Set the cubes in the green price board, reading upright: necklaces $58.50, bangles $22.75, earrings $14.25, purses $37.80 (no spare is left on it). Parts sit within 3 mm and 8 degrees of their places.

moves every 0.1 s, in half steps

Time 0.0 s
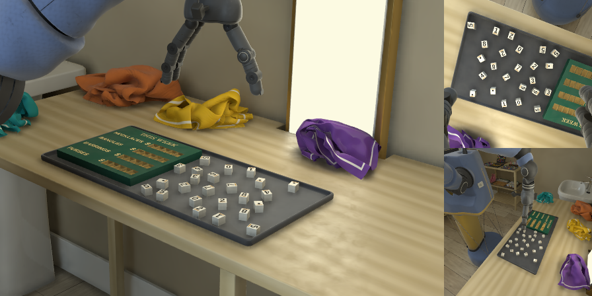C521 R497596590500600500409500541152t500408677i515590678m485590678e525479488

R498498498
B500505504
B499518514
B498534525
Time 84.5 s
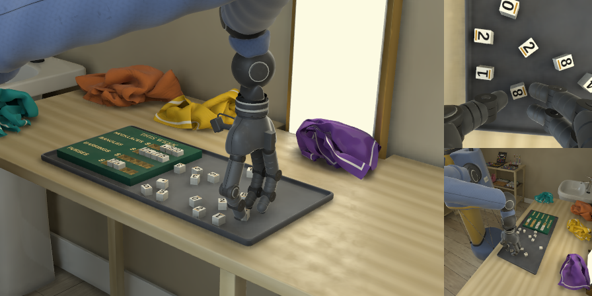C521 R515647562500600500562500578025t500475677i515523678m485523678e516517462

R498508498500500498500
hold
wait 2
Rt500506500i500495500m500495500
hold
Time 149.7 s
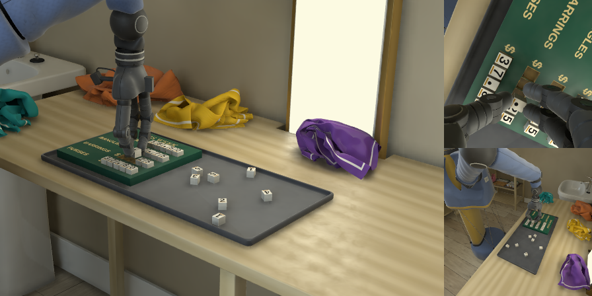C521 R454641620500600500527500596012t500482676i515516677m485518679e510505541

hold
hold
hold
R498502500500498500500
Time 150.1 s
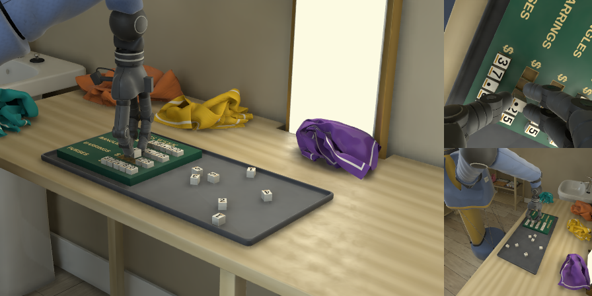C521 R454642620500600500528500596012t500482676i515516677m485518679e510505541

R498508500
R498510498500498500500
R498510498
R498508498
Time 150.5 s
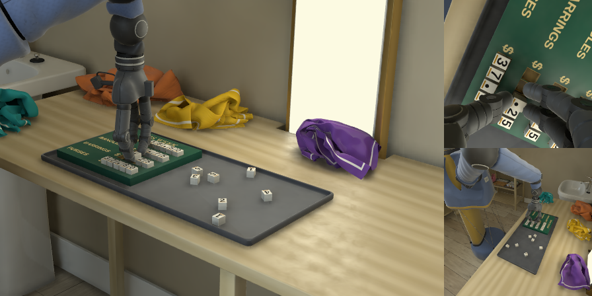C521 R454644620500600500527500596012t500482676i515516677m485518679e510506542

R498506500
hold
R498500498
Rt500501500m500496498
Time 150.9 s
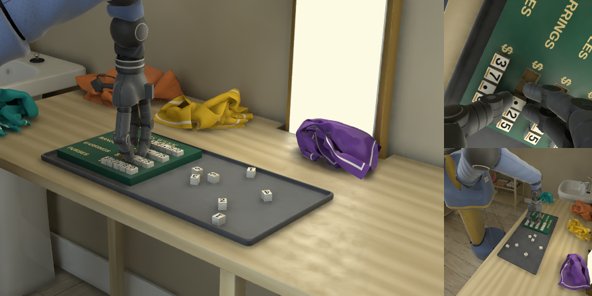C521 R454645620500600500527500596011t500483676i515516677m485517679e510507543

hold
Rm500497499
Rm500499500
Rt500499500i500501500m500501501
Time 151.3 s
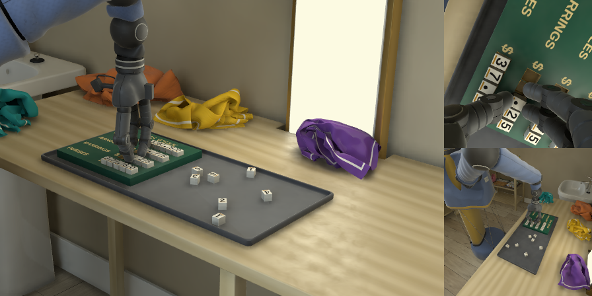C521 R454645620500600500527500596011t500483676i515516677m485516678e510507542

Rt500498500i500503500m500503500
Rt500496500i500504500m500504500
Rt500496500m500504500
Rm500504500
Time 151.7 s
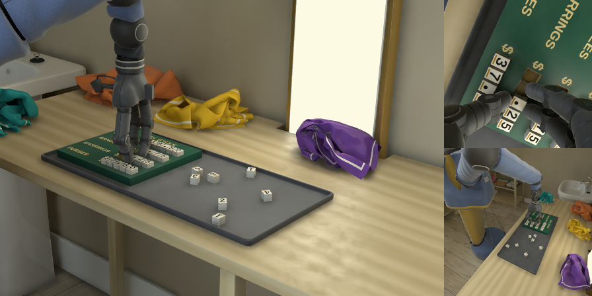C521 R454645620500600500527500596017t500479676i515519677m485520679e510507543

Rt500498500i500502501m500502500
hold
R498492500
R498486500i500501500
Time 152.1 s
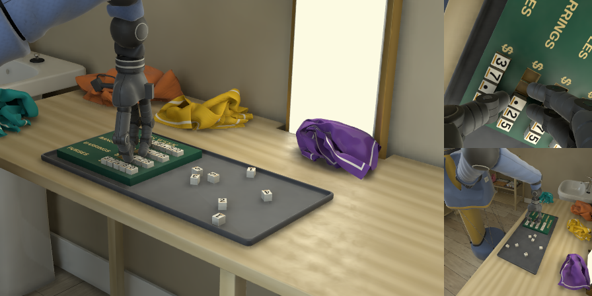C521 R454645620500600500527500596021t500478676i515521678m485522679e510507542

R496478499
R499474496
R516478490500498500500t500499500
R536486480e523518454
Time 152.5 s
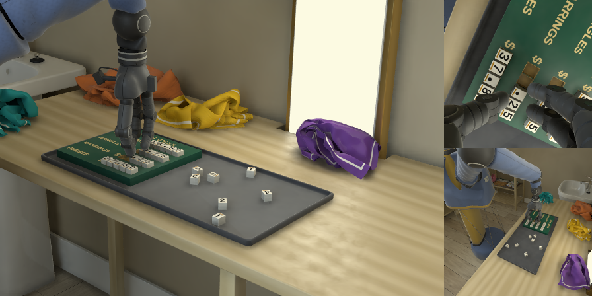C521 R457641619500600500526500597022t500477676i515521678m485522679e511505539

R562490468500496500500e532528433
R581494458500494500500e535532416
R592496451500492498500e535538408
R599498447500492498500e534546402
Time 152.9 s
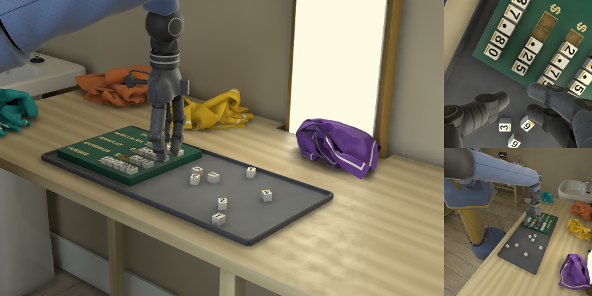C521 R475640610499600501521500598022t500477676i515521678m485522679e518512521

R601496447498492498500e532550403
R603496446498494498500
R603498446499494496500
R603498446499492496500
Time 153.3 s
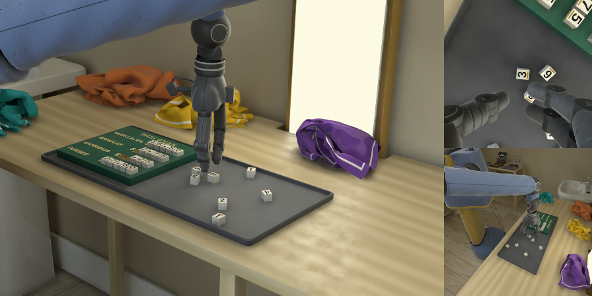C521 R498640599499600501516499599022t500477676i515521678m485522679e524524499

R604500444497492497500
R601504447497492497500e513572431
R592508453500494498500
R577512458500494498500
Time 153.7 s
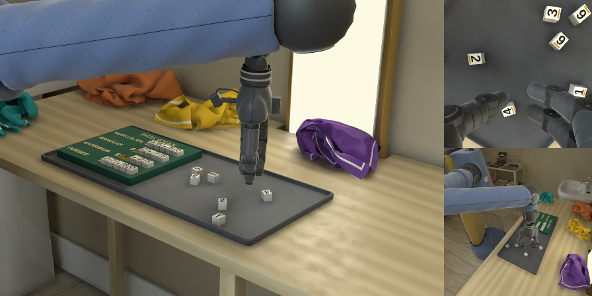C521 R519642588498600501511499599022t500477676i515521678m485522679e527540482

R559510469e500526473
R540508479497498497500e498498490
R522500489
hold
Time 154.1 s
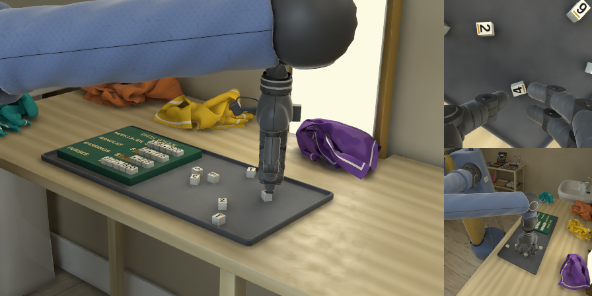C521 R527644585499600500509500600022t500477676i515521678m485522679e527544478

hold
hold
R498502498500498498500t500498500i500502500m500502499e500496500
R500510500501498496500e498490502
